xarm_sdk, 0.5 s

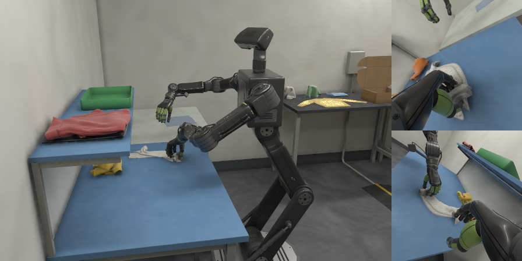R 495 -376 971, 11 22 -97, 40 88 25, 51, tips 15 14 124, 21 80 125, 4 80 125, -13 81 121, -28 82 110. L 434 -119 836, 3 -4 -100, -61 79 -5, 25, tips 16 -29 123, 21 -67 124, 4 -71 124, -13 -69 122, -28 -71 109. Base. Camera 446 1651 1574, -6 -95 -31, -100 7 -1
right.set_servo_cartesian([494.8, -375.6, 971.4, 165.5, 0.6, 155.5])
right.set_gripper_position(453)
right.move_thumb(15.2, 13.7, 124.2)
right.move_index(21.2, 79.7, 125.3)
right.move_middle(3.6, 79.9, 125.4)
right.move_ring(-12.7, 80.8, 121.5)
right.move_little(-27.6, 82.3, 109.6)
left.set_servo_cartesian([433.9, -119.3, 836.1, -177.3, 0.0, -142.3])
left.set_gripper_position(219)
left.move_thumb(15.6, -29.4, 122.8)
left.move_index(20.9, -67.5, 124.3)
left.move_middle(3.8, -70.9, 124.0)
left.move_ring(-12.7, -68.9, 121.5)
left.move_little(-27.8, -70.8, 109.3)
base.move(0.0, 0.0, 0.0)

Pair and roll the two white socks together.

right.set_servo_cartesian([494.8, -375.7, 971.4, 165.5, 0.6, 155.4])
right.set_gripper_position(452)
right.move_thumb(15.5, 14.1, 124.2)
right.move_index(21.2, 79.9, 125.3)
right.move_middle(3.7, 80.1, 125.4)
right.move_ring(-12.7, 80.7, 121.5)
right.move_little(-27.6, 82.5, 109.6)
left.set_servo_cartesian([436.4, -122.7, 835.5, -177.4, 0.0, -142.3])
left.set_gripper_position(86)
left.move_thumb(15.7, -35.1, 122.1)
left.move_index(20.8, -62.2, 124.3)
left.move_middle(3.8, -65.0, 124.4)
left.move_ring(-12.2, -64.2, 121.5)
left.move_little(-27.4, -66.2, 109.3)
